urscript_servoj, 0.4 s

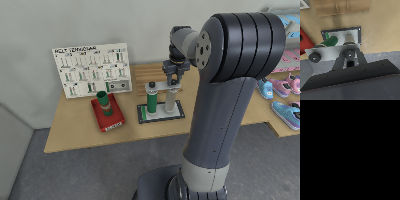R joints 5 27 83 -1 70 -16, 503 -41 238, 0 -1 -100, 20 -98 1, 38. Torso joints 469. Base. Head -8 51. Camera 16 143 729, 62 -9 -78, -14 -99 0
servoj([0.0874, 0.4696, 1.4435, -0.0108, 1.2293, -0.2878])
rq_move(168)
set_torso([0.469])
set_base([0.000, 0.000, 0.0000])
set_head([-0.1399, 0.8901])

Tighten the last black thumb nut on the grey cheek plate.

rq_move(210)
set_head([-0.1417, 0.8889])
